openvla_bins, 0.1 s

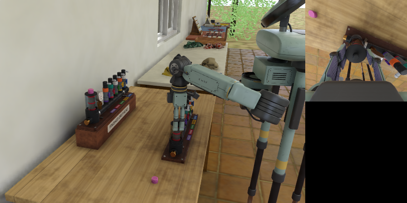R 104 93 1146, -2 93 36, -9 -36 93, 54. Base. Camera 1459, 2 -93 -36

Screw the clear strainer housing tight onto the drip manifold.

128 128 128 129 128 129 136 128 128 128
